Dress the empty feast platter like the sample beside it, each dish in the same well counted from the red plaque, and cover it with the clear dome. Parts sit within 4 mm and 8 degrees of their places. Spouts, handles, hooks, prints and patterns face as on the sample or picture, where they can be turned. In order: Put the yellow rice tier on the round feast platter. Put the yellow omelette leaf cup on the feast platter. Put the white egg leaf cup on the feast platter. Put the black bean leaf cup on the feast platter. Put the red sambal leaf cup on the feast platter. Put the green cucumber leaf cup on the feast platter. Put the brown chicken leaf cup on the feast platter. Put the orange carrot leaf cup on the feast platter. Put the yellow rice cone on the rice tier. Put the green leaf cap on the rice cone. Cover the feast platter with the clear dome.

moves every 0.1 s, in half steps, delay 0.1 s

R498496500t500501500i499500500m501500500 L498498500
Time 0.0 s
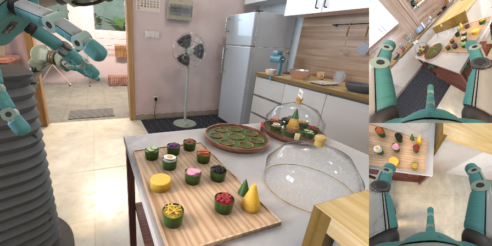C520 R459516325568573505501506400142t500418647i571541647m429541647e452469383 L403529486595507469468511406142t500582647i571459647m429459647e298574511

R500500500t500509500i492496500m508496500
R506504501500502502500t500512500i490494500m510494500
R526520500503508506500t500511500i491494500m509494500e505520530
R555542499506516511500t500508499i491495499m509495499
R585566500509524517500t500506500i491495500m509495500
R609586500509532521500t500505500i491495500m509495500
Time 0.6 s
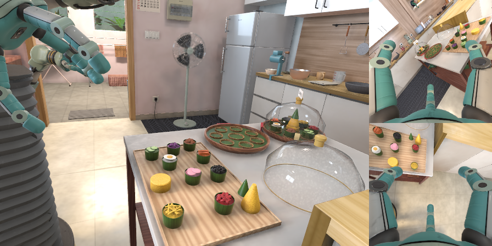C520 R462519325566575504498507400120t500432647i559534647m441534647e453472385 L403529486595507469468511406142t500582647i571459647m429459647e298574511

R624598500510538523500t500506500i496498500m504498500
R632606501510542525500t500507500i496498500m504498500
R634608500510542523500t500499500i496498500m504498500 L496496499
R634608500508544523500t500508501i483490499m517490499e499616529
R628602501505542519500t500502500i499499500m501499500e498604512
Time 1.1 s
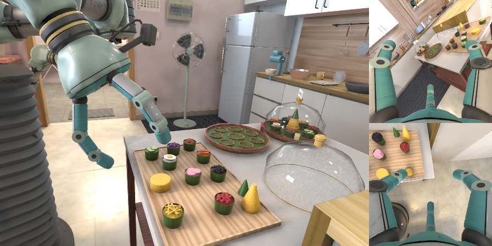C520 R485537325553584495473511404101t500440647i550529647m450529647e455492397 L403529486595508469468511406142t500582647i571459647m429459647e298574511

R618594501505540517500t500503500i499499500m501499500e498592498
R593574501502532514500t500500499i508504500m492504500e498568490
R563550502501522508500e500542488
R535526500501512504500
hold
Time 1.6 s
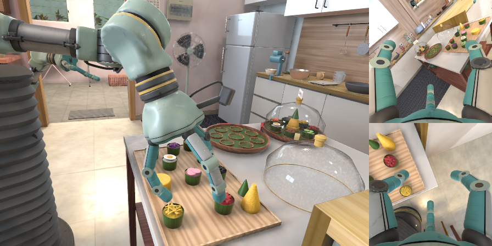C520 R507555325540591486449509414096t500444646i548528647m452528647e455508396 L403529486595508469468511406142t500582647i571459647m429459647e298574512

L496498501
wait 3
R498496500
R496494501
R496492499
hold
